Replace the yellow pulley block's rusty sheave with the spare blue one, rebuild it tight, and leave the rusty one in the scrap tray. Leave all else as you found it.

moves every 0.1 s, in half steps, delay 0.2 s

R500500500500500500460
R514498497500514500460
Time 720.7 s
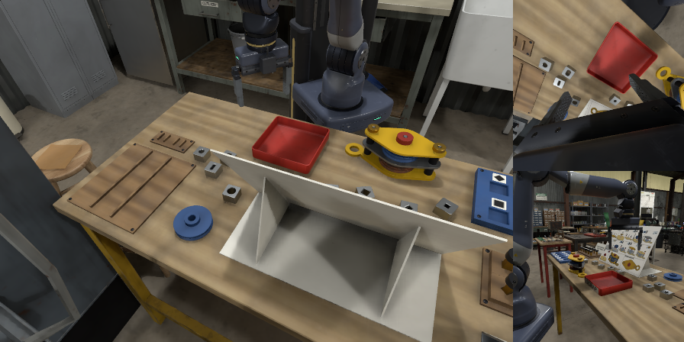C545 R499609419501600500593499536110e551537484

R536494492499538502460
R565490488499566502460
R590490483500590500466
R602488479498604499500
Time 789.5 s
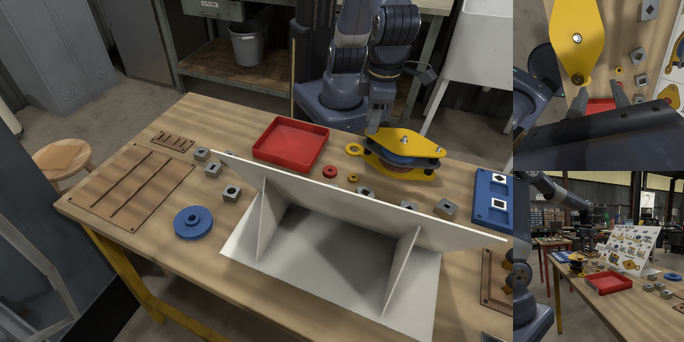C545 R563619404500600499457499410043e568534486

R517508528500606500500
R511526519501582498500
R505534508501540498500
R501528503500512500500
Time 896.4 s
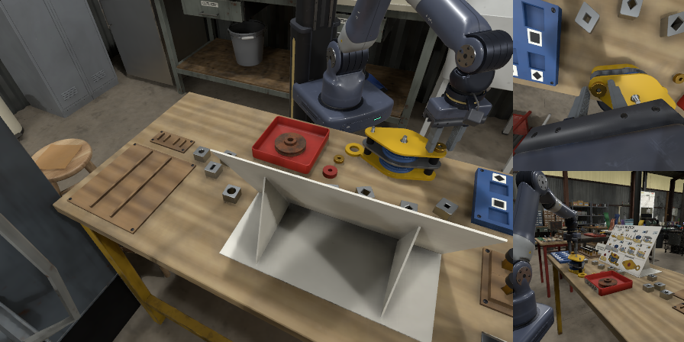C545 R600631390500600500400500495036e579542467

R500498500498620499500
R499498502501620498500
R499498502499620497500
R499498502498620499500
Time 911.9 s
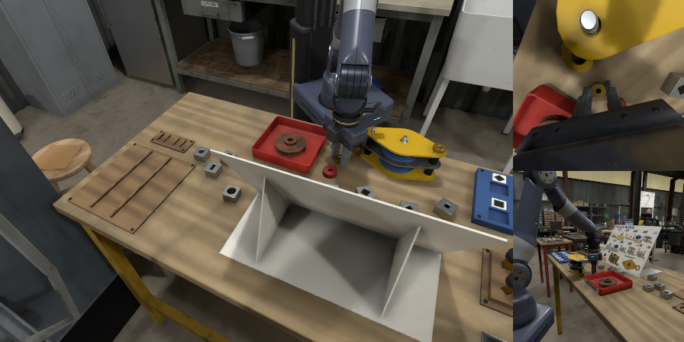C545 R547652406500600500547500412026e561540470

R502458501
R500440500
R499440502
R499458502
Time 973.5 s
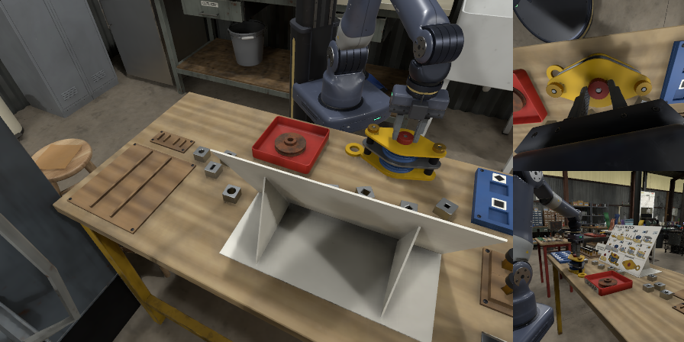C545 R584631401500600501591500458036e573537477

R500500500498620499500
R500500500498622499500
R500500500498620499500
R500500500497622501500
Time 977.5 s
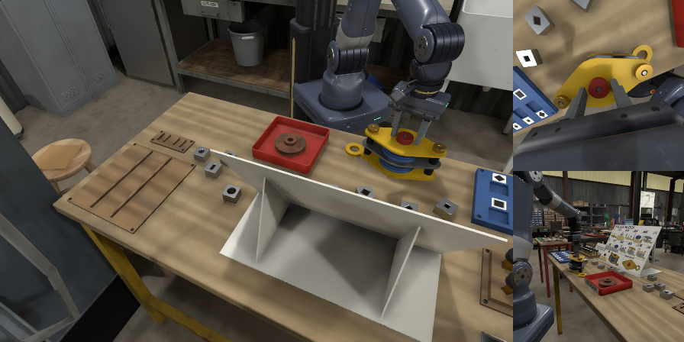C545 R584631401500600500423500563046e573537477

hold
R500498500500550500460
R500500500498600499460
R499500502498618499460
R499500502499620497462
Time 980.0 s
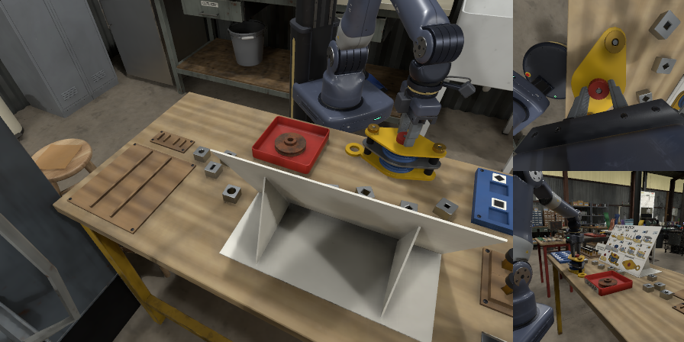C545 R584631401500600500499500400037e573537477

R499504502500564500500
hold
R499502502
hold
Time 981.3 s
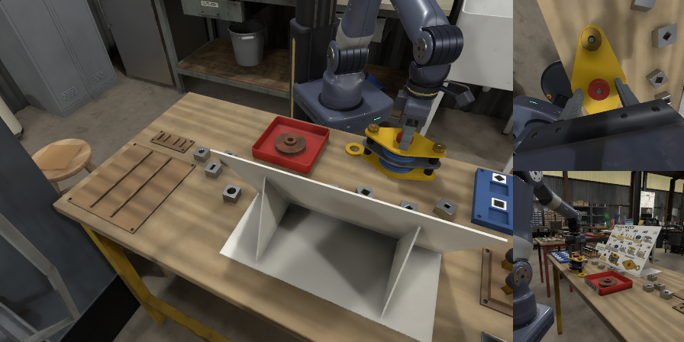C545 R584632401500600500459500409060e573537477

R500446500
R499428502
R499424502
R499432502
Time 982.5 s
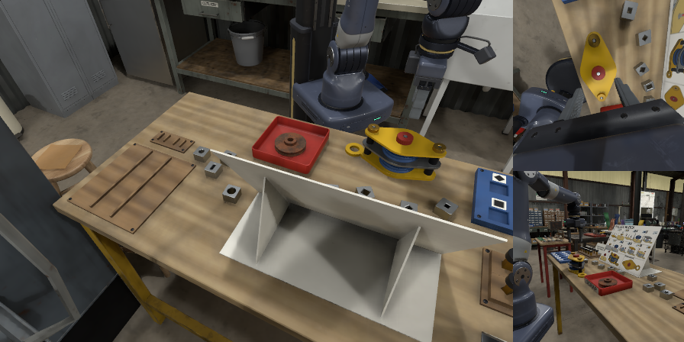C545 R584609401500600500459500409060e572535484

hold
hold
hold
hold
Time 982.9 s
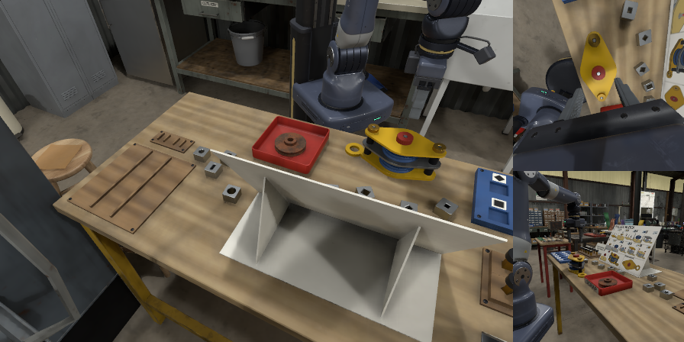C545 R584609401500600500459500409060e572535484

hold
hold
hold
hold
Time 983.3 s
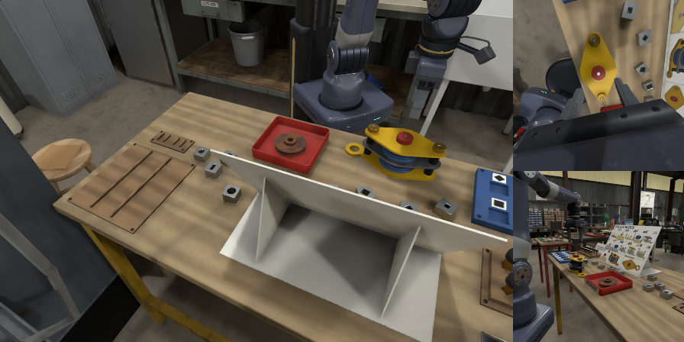C545 R584609401500600500459500409060e572535484

done
